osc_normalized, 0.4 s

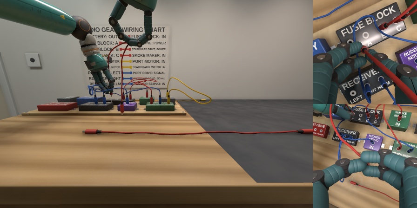R 533 79 230, 46 34 -82, 32 -92 -21, 0, tips 0 -7 129, 12 3 130, -12 3 131. L 671 216 86, 26 -23 -94, -48 -87 8, 0, tips 0 9 145, 12 -12 147, -12 -4 145. Base. Head 0 13. Camera 190 0 124, 98 0 -22, 0 -100 0

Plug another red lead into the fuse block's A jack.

[0.000, 0.000, 0.000, 0.000, 0.000, 0.000, 1.00, 0.000, 0.000, 0.000, 0.000, 0.000, 0.000, 0.000, 0.000, 0.000, 0.000, 0.000, 0.000, 0.000, 0.000, 0.000, 1.00, 0.000, 0.000, 0.000, 0.000, 0.000, 0.000, 0.000, 0.000, 0.000, 0.000, 0.000, 0.000, 0.000, 0.000]
